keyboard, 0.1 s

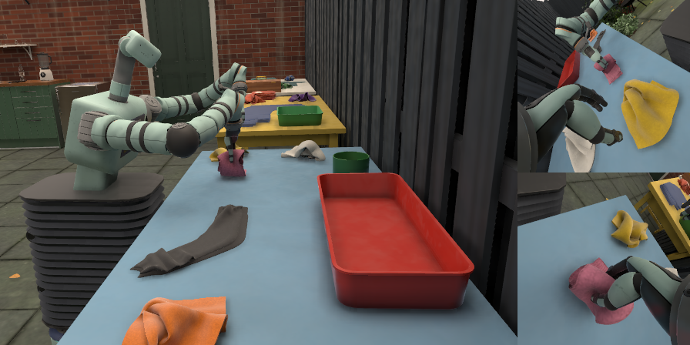R -108 363 1376, 3 94 -33, -6 34 94, 13, tips 13 26 104, 18 51 105, 4 52 105. L -89 273 1688, 0 100 0, -16 0 99, 50, tips 13 -8 105, 18 -71 105, 3 -71 105. Base. Camera 425, -1 29 96, 100 4 0

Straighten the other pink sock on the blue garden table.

R> w3 k3 x13 L> x1
